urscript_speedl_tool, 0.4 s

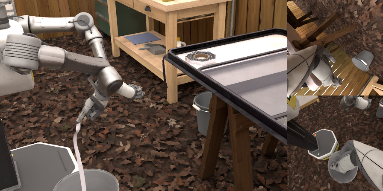R -294 712 1183, -68 64 -36, 8 55 83, 0, tips 17 40 136, 19 53 135, 7 49 68, -12 46 60. L -79 862 1737, 48 21 85, -77 -35 53, 39, tips 12 -13 134, 16 -89 136, 7 -47 80, -11 -44 71. Camera 1472, -2 46 89, 100 5 0

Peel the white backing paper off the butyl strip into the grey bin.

speedl(in_tool([-0.120, 0.124, 0.152, 0.18, 0.22, -0.15]), a=5) # right
rq_move(254) # right
set_thumb([0.000, 0.000, 0.000]) # right
set_index([0.000, 0.000, 0.000]) # right
set_middle([0.000, 0.000, 0.000]) # right
set_ring([0.000, 0.000, 0.000]) # right
speedl(in_tool([0.000, 0.000, 0.000, 0.00, 0.00, 0.00]), a=5) # left
rq_move(159) # left
set_thumb([0.000, 0.000, 0.000]) # left
set_index([0.000, 0.000, 0.000]) # left
set_middle([0.000, 0.000, 0.000]) # left
set_ring([0.000, 0.000, 0.000]) # left
